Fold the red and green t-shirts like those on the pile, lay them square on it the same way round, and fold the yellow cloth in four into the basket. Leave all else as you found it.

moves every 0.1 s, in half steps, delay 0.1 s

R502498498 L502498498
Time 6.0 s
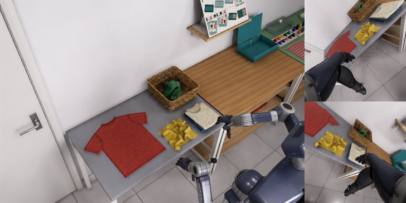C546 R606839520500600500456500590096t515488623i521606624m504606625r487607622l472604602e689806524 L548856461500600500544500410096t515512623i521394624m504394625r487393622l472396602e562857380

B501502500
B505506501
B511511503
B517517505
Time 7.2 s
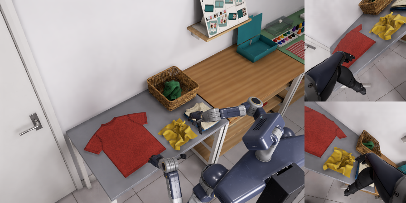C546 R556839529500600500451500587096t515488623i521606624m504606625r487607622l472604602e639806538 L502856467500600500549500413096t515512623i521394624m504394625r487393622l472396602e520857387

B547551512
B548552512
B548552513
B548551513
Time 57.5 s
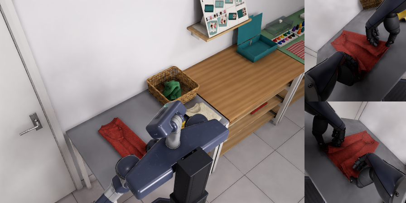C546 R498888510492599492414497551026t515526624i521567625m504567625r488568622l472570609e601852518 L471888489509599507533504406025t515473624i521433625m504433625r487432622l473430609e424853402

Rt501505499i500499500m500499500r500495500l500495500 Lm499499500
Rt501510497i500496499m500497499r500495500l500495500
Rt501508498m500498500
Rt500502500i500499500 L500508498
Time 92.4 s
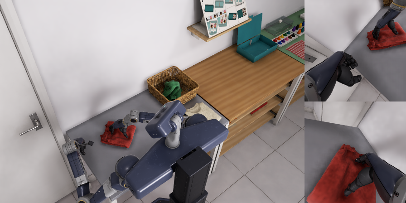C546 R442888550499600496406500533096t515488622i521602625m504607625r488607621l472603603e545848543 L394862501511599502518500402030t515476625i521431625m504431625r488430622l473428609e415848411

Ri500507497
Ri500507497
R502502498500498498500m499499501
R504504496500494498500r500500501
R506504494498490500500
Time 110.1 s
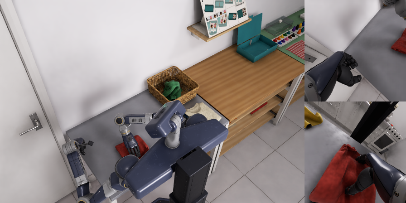C546 R469888519504600501552499415096t516491623i521606624m504606625r487607622l472603603e524837543 L394862501511599502518500402030t515476625i521431625m504431625r488430622l473428609e415848411

Rr500500501
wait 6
R502498500t500509502i500490501m500492500r500492500l500496502
R502494500502500502500t500508501m500488500r500488500e500486508
R502484500504500504500i500492501l500495502e501478514
R504476500506500504500i500497500l500498501e503478516
R506470498508500504500t500512501i500492501m500498500r500494500l500496502e505472518
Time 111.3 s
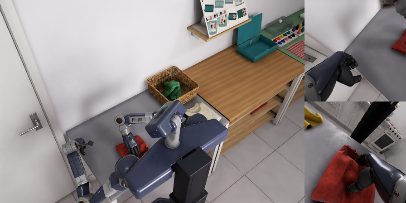C546 R469886519502600503553501415081t516499624i521596625m504595625r487596622l473595607e525833545 L394862501511599502518500402030t515476625i521431625m504431625r488430622l473428609e415848411

R508468502510500506500t500523500i500487501m500495500r500494500l500497501e509464522
R514474511510500508500t499497500i500501500m500499500r500501500l500502499e515464525
R519482517510500506500m500501500e521466525
R516490513
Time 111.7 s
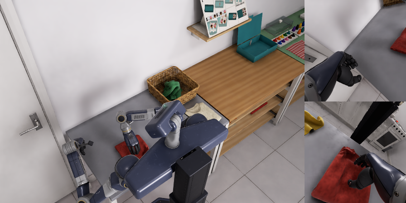C546 R471880521498599510552510415068t515508625i521590626m504592625r487593622l473594607e529826551 L394862501511599502518500402030t515476625i521431625m504431625r488430622l473428609e415848411

hold
hold
R506498500
R510498504502500502500
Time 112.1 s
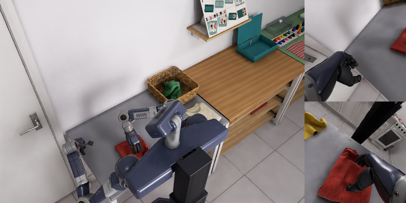C546 R472879522497599511552511415080t514499625i521594625m504594625r487595622l472596606e530825551 L394862501511599502518500402030t515476625i521431625m504431625r488430622l473428609e415848411

R516498509
R524496511502500502500
R530496511504500502500
R532498513504500502500
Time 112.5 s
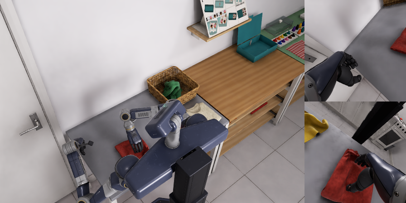C546 R475879524496599513552513416080t514499625i521594625m504594625r487595622l472596606e535825553 L394862501511599502518500402030t515476625i521431625m504431625r488430622l473428609e415848411

R532504511
R532508507502500500500
R528514501
R524518493e520506503
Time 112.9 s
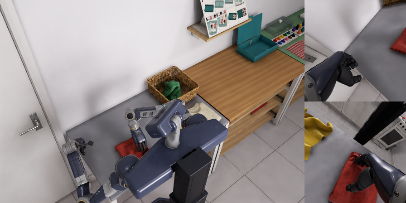C546 R482880526495599515552516416080t515499625i521594625m504594625r487595622l472596606e541827554 L394862501511599502518500402030t515476625i521431625m504431625r488430622l473428609e415848411

R523514483
R523508477
R523504475
R525504473
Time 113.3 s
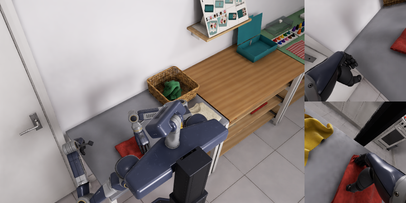C546 R486883523495599515552516416080t515499625i521594625m504594625r487595622l472596606e545829554 L394862501511599502518500402030t515476625i521431625m504431625r488430622l473428609e415849411

R525502473
R523500473
R523500473
R523500475
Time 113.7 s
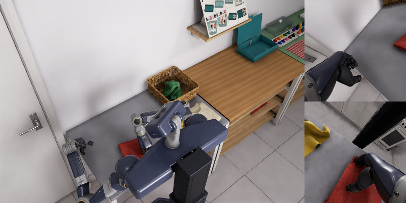C546 R491883517495599515552516416080t515499625i521594625m504594625r487595622l472596606e548832554 L394862501511599502518500402030t515476625i521431625m504431625r488430622l473428609e415849411

R521492477e510498502
R517484481
R510476488
R504470496e498474510
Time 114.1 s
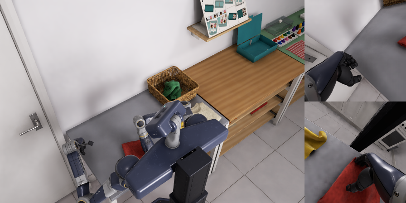C546 R495880512495599515552516416080t515499625i521594625m504594625r487595622l472596606e549831554 L394862501511599502518500402030t515476625i521431625m504431625r488430622l473428609e415849411

R502470498e495464514
R502474498e496468512
R502482498e496484506
R502488500e500492504
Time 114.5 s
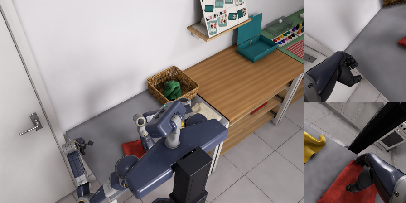C546 R495875512495599515552516416080t515499625i521594625m504594625r487595622l472596606e549825556 L394862501511599502518500402030t515476625i521431625m504431625r488430622l473428609e415848411

R502494500
hold
hold
hold
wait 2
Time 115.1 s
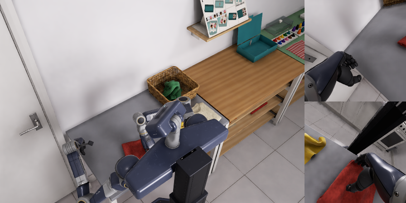C546 R495874512495599515552516416080t515499625i521594625m504594625r487595622l472596606e548824557 L394862501511599502518500402030t515476625i521431625m504431625r488430622l473428609e415849411

R502500500
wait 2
R502498500500504500500t500503500i500496500m500496500r500496500l500490503 Lt500502500i500498500m500498500r500498500l500498500
R502498502498508500500t500511500i500488500m500488500r500488500l500481503 L504498500
R502494504498516500500t500511500i500488500m500488500r500488500l500483502 L506498500
R502492506498522500500t500511500i500489500m500488500r500488500l500489500 L508498500
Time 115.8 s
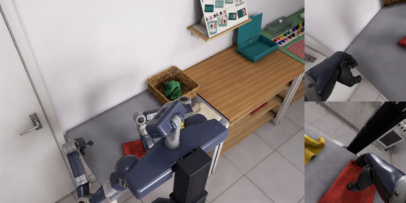C546 R495874513497599514544514412058t515509625i521582625m504582625r487583622l472577609e550825556 L394862501511599502518500402033t515477625i521429625m504429625r488428622l472427609e415849411

R502490506498528500500t500510500i500488500m500488500r500488500l500497500 L510500500500502500500
R502488508496532498500t500510500i500495500m500495500r500495500l500498500 L512500500
R502488510496534498500t500508500i500495500m500495500r500495500 L512498502
R502488510496534498500t501503499i500496499r500497500e528502499 L512498502
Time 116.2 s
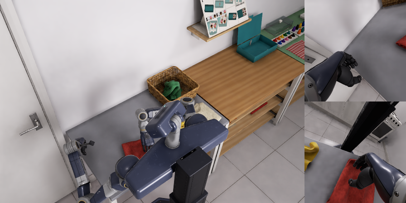C546 R495871515501599512522512403038t515521625i521573626m504573625r487574622l472574609e556826556 L396862502511599502517500402034t515477625i521429625m504429625r488428622l472427609e416849411

R502488510496532500500t501513497i500489498m500493499e528498499 L514500503500502500500
R502490510496532500500t500504500i500498500m500499500e530500499 L514500503
R502492510496534500500t501512498i500495499m500497499 L514500503500502502500
R502492510498534498500t500495501i500504501m500502500 L514500503
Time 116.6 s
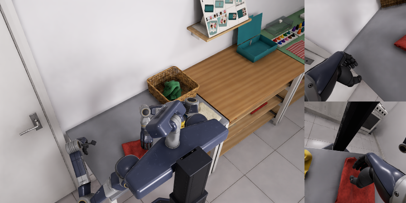C546 R495870517504600509500509400025t515529623i521567625m504570625r487572622l472574609e562826556 L399862502510599502516500401034t515477625i521429625m504429625r488428622l472427609e416850411

R502492510498534500500 L516498503500502500500
R502494512498532500500m500502501 L518500503
R502498512496532500500 L518500505
R500500512498534500500 L518500505500502500500
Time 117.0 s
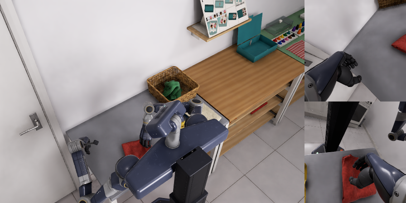C546 R495868519507600505475507403033t515523624i521571625m504571625r487572622l472574609e569829554 L402863503510599502515500401034t515477625i521429625m504429625r488428622l472427609e417850412

R499500514498534502500e532504491 L518500505
R502498512498532502500 L518500505
R504498512498534500500 L518500505
R504500512498534500500 L518500507500502500500
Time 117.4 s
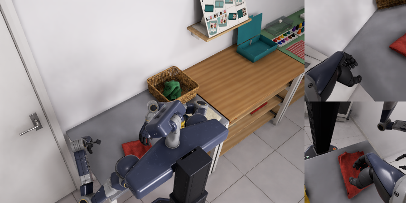C546 R495868522507600502451505413033t515523624i521571625m504571626r487572622l472574609e576830552 L405863505510599502514500401034t515477625i521429625m504429625r488428622l472427609e417851413

R502500512498532502500 L520502507
R502500512498532502500 L520502507
R502498512500534502500 L520500507502502500500
R502498512500534502500e529502487 L520500507
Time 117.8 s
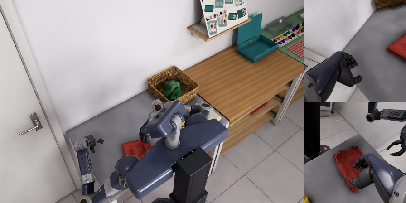C546 R495868526506600498428503430033t515523624i521571625m504571626r487572622l472574609e582833548 L410864507511599502513501401034t515477625i521429625m504429625r488428622l472427609e418852414

R502500512498534500500 L520502505
R502500512498534500500 L520502507
R502500510498532502500 L522502509500502500500
R500498510498532502500 L524502507
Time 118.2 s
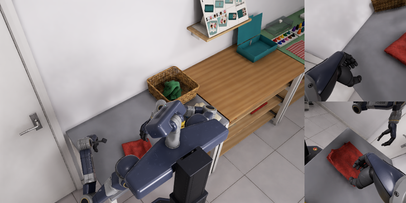C546 R495869528505600496415502448033t515523624i521571625m504571626r487572622l472574609e588834545 L414864508511599502512501401034t515477625i521429625m504429625r488428622l472427609e418853415

R500498512500534502500 L524504507502502500500e500500504
R500500512500534502500 L524504509
R500500510498534502500 L524502509
R498498510498534502500e514502489 L526504509500502500500
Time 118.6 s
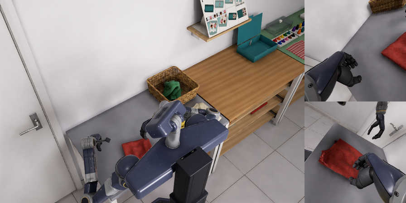C546 R494869531502600493404500472033t515523624i521571625m504571626r487572622l472574609e592836541 L419865511511599503511502401034t515477625i521429625m504429625r488428622l472427609e419854416

R496498510500532502500 L528504509
R496500508500532500500 L530504511502502500500
R496500508500534502500 L532504513502504500500
R496502508500534502500 L532506513
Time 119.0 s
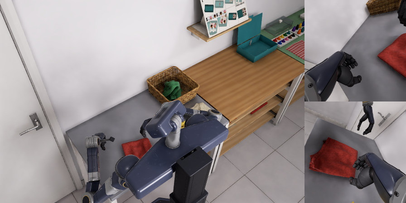C546 R493869533499600493400499500033t515523624i521571625m504571626r487572622l472574609e594837539 L426866514510599503509502400034t515477625i521429625m504429625r488428622l472427609e420855419

R494504510500532502500 L536508513500502500500
R494504510500532502500 L536508513500504500500
R494504510500534502500 L537508515502504500500
R494506508500534502500 L537508515502504502500
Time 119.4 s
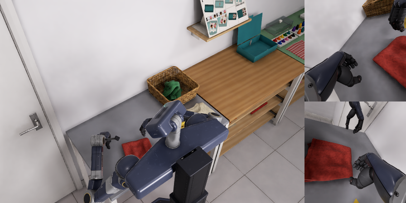C546 R491870535496600493403498522033t515523624i521571625m504571626r487572622l472574609e594841536 L432868517510599503507502400034t515477625i521429625m504429625r488428622l472427609e421856422

R494508508500534502500 L537510515502504500500
R494508508500534502500 L535510515e501502514
R494508506498534502500 L535512515500502500500
R496510504498532502500e484522489 L537512515500504500500
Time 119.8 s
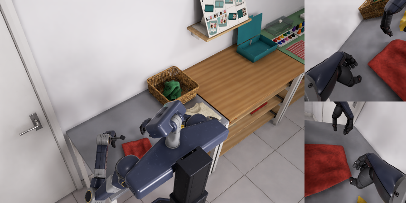C546 R490871537492599493412497547033t515523624i521571625m504571626r487572622l472574609e591847533 L440871521510599503504503400034t515477625i521429625m504429625r488428622l472427609e422857425

R496512504500532502500e482522489 L535514515
R496512502500534500500e478526487 L536514513502502500500
R498512500500534500500e475528485 L536516511
R498514498500532500500e475528485 L534516511
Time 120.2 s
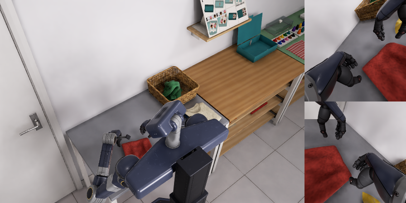C546 R489874538490599494426496567033t515523624i521571625m504571626r487572622l472574609e587853530 L448874524510599504503503400034t515477625i521429625m504429625r488428622l472427609e424858428

R498518496500530500500e475526485 L532518511
R496520496500526500500 L526520509
R496516496502518500500 L518516505
R498510496502510498500 L510508502
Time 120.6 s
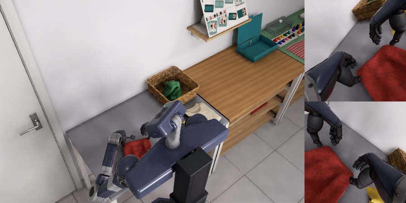C546 R488878538489599496441496580033t515523624i521571625m504571626r487572622l472574609e583858527 L453878526511599504503503400034t515477625i521429625m504429625r488428622l472427609e426860430

hold
R500500498500502500500 L502500498
hold
hold
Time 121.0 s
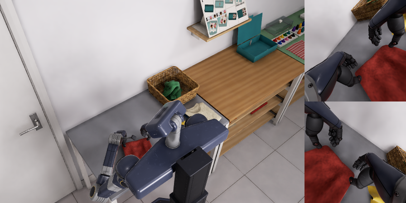C546 R488879538489599497442496582033t515523624i521571625m504571626r487572622l472574609e582858527 L454879527511599504503504400034t515477625i521429625m504429625r488428622l472427609e427860430

hold
hold
L500500498
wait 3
R502502498 L500502498
R500508498 L500508498
R500512498 L500512498
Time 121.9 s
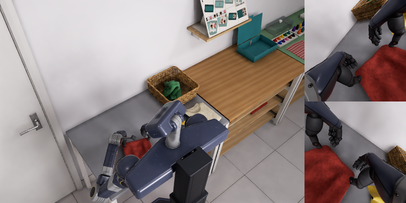C546 R488880538489599497442496582033t515523624i521571625m504571626r487572622l472574609e582858526 L454880526511599504503504400034t515477625i521429625m504429625r488428622l472427609e427861430

R498516498500498500500 L502516498
R498518498 L502518500
R500518498 L502518500
R500516498 L502518498
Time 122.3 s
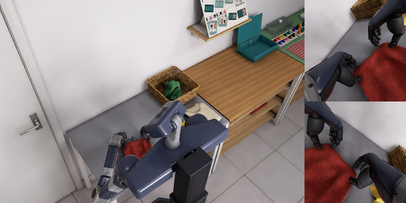C546 R487884538489599497442496581033t515523624i521571625m504571626r487572622l472574609e583859525 L454884527511599504503504400034t515477625i521429625m504429625r488428622l472427609e429862428

R498516498 L502516498
R498514498 L502512498
R500510498 L502510498
hold
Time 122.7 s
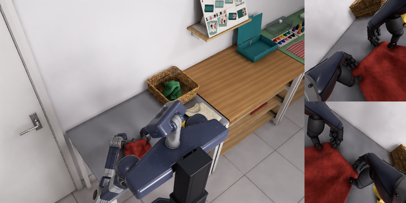C546 R487887538489599497442496581033t515523624i521571625m504571626r487572622l472574609e584859524 L454887527511599504503504400033t515477625i521429625m504429625r488428622l472427609e431864427

hold
Rt500499501
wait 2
R500502498 L500502500
R500504498 Lt500501499
L502504498
hold
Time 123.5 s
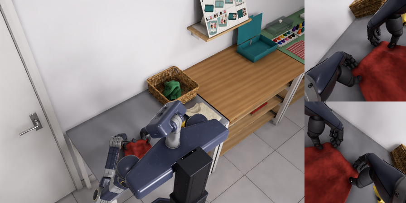C546 R487887538489599497442496581033t515523625i521571625m504571626r487572622l472574609e584859524 L454887527511599504503503400034t515478624i521429625m504429625r488428622l472427609e431864427

Rt500499500
L500502500t500498500i500501500m500501500r500505500l500505500
R500504498t500498500 L500504500t501493500i500503500m500502500
Lt501488498i500506499m500503499
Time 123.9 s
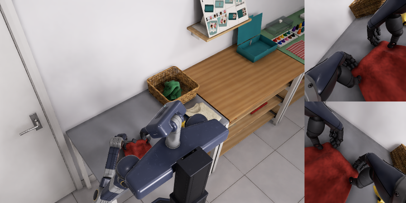C546 R487887538489599497442496581033t515523625i521571625m504571626r487572622l472574609e584859524 L454887527511599504503503400031t515476624i521430625m504430625r488432622l472430609e431864427

Rt500498500 L502504498t501489498m500503499r500502500l500502500
Lt500495499m500503499r500503500l500503500
Rt500498500 Lt500500501i500501500m500502500
L500504500t499502501i500500501r500502500
R500504498 Lt499503501l500501500
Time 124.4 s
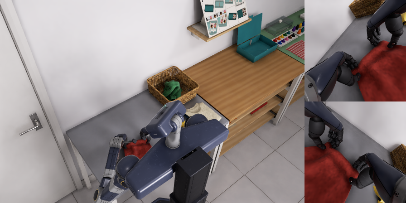C546 R487887538489599497442496581034t515522624i521571625m504571626r487572622l472574609e584859524 L454888527511599504503504400022t516470623i521433625m504432625r488436622l472434609e431864427

Lr500502500l500502500
hold
Lt499503501
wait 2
R502504496t500504500i500495500m500495500r500495500l500496500 L500506496t500498500i500502500m500502500
R504504494 L500504492t500493499i500505499m500504500r500501500
R504504494i500495500m500494500r500495500l500495500 L500504490t500487497i500508498m500506499l500501500
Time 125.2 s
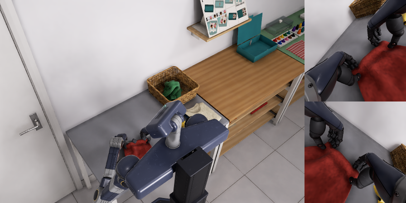C546 R487887537489599496442496581028t515525624i521567626m504568626r487568622l472571609e584859524 L454887526511599504503504400019t516468623i521435625m504433625r488438622l472436609e431864427

R504504494t500503501i500495500m500494500r500495500l500495500 L502506490t500487496i500508497m500506498r500502500l500502500
R504502492i500494500m500494500r500495500l500495500 L502504490i500507498m500506498r500503500l500503500
R506504492t500504500i500494499m500494499r500494500l500494500 L500502492t500493498m500505499
R506504492t500505500i500493500m500494500r500494500l500494500 L500502492
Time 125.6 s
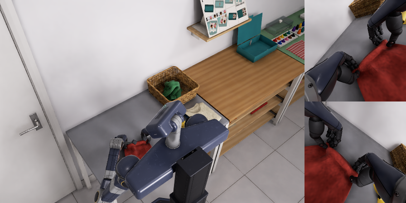C546 R488887536489599497442496581017t515529625i521562626m504561626r487562622l472565610e585859523 L455888525511599504503504400006t517460621i521440624m504438624r488441622l472439609e433865425

R506504492t500505500m500494500r500494500l500494500 L500504490t500494498r500501500l500501500
R504504492t500504500i500494500m500494500r500494500l500494500 L500504490t500494498i499506499m500504499r500502500l500502500
Rt500505500i500492499m500493499r500494500l501494500 L500504494
R502502498t499505500i500492499m500492499r500494500l501494500 Lt500494498
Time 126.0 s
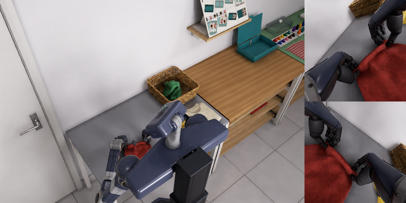C546 R489887535489599497442496581009t516533625i521557626m504557627r487554622l472557610e585859523 L455888524511599504503504400005t517459621i521440624m504438625r488443622l472441609e434865424

Rt499506500i500492499m500492499r500494500l500494500 L498506498t500493498i500507498m500505499r500501500
R502506498t499504499i500496499m500496498r500495500l500494500 Ll500501500
R502504498t500512497i499491497m501494497 Lr500501500
Rt501519494i499488496m501491496 Lt500492497i500507498m501505498r500501500l500502500
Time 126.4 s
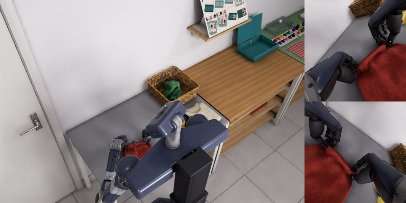C546 R489887535489599497442496581006t516534626i521555627m504555627r487548622l472550610e585859523 L455888524511599504502504400004t517459621i521440625m504439625r488444622l472442609e434865424

Rt501523492i499485495m501490496 Lr500501500
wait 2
Lm500506498
R502502498 Li499508498
hold
Lr500501500
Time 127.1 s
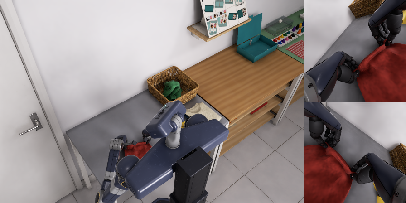C546 R489887535489599497442496581004t516535625i522553626m504554627r487547622l472549610e585859523 L455888524511599504502504400003t517459622i521441625m504440625r488445622l472444609e434865424

hold
Lt500491497
hold
hold
Li500508497m500506498l501501500
Lr500501500
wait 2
R502500498 L500502496498500502500
R502496498 L500498496
R502490498500500498500 L500490498
R502482496 L500482496
